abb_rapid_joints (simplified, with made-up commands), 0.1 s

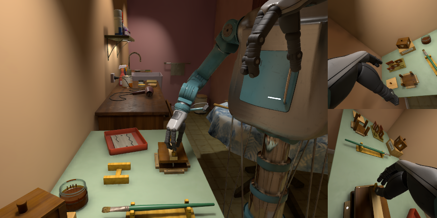R joints 8 42 -41 119 17 -59 29, 365 -176 911, 0 -1 -100, 91 41 0, 15, tips 15 32 123, 23 62 125, 6 63 125. L joints 68 51 -39 124 60 -106 53, 445 247 1254, 0 0 -100, -100 0 0, 96, tips 15 12 123, 21 -106 124, 4 -106 125. Torso joints 452. Base. Camera 766 469 1279, -46 -85 -28, -88 47 1
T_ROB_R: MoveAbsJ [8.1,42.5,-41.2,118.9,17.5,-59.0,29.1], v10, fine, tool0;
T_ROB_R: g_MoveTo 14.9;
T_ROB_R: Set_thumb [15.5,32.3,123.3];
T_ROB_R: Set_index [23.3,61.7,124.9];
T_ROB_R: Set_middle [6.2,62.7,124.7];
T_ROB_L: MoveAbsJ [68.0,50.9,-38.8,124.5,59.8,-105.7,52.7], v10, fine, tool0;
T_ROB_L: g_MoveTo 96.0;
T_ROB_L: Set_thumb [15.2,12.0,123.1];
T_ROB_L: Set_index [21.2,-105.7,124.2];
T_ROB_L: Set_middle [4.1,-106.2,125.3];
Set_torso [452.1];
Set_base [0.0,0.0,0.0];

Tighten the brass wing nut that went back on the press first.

T_ROB_R: MoveAbsJ [19.0,50.9,-50.3,113.5,43.4,-46.7,1.9], v500, fine, tool0;
T_ROB_R: g_MoveTo 19.2;
T_ROB_R: Set_thumb [15.0,29.3,124.9];
T_ROB_R: Set_index [23.3,63.7,124.9];
T_ROB_R: Set_middle [6.2,64.1,125.4];
T_ROB_L: MoveAbsJ [68.0,50.9,-38.8,124.4,59.8,-105.7,52.6], v10, fine, tool0;
